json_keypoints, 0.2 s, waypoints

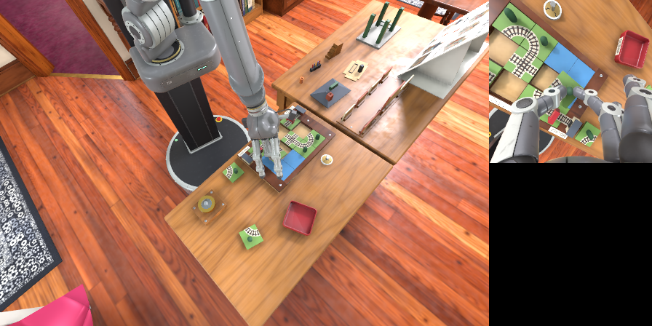R 518 177 78, 35 12 -93, 74 -64 20, 9, tips 0 -19 175, 30 102 174, 0 14 177, -30 95 176. Base. Camera 835 -41 753, -43 14 -89, 47 88 -9
{"arm": {"points": [475.1, 162.7, 189.4, 506.9, 186.7, 75.2, 528.4, 167.9, 81.0], "thumb": [0.0, -18.5, 175.3], "index": [30.3, 101.5, 173.7], "middle": [0.0, 13.9, 177.5], "ring": [-30.3, 95.3, 176.2]}, "base": [0.0, 0.0, 0.000]}

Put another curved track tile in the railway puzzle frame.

{"arm": {"points": [464.2, 186.9, 185.9, 500.3, 206.6, 72.8, 515.1, 193.9, 77.0], "thumb": [0.0, -8.4, 170.9], "index": [30.3, 99.6, 174.7], "middle": [0.0, -2.6, 170.2], "ring": [-30.3, 95.0, 176.3]}, "base": [-0.2, 0.0, 0.000]}
